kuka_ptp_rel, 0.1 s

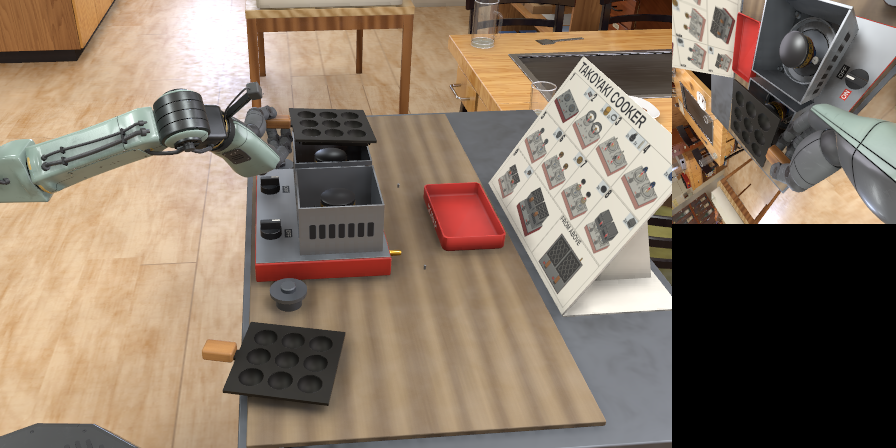R joints 28 -6 116 48 -79 95, 571 -20 188, 65 76 1, 31 -25 -92, 15, tips 23 39 148, 31 78 151, 8 68 148, -14 51 68. Torso joints 705. Camera 95 -1100 719, 41 74 -53, 87 -49 0

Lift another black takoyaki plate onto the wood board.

PTP_REL {A1 -0.41, A2 -0.17, A3 0.14, A4 -0.19, A5 0.31, A6 0.23}
GRIP(0.0)
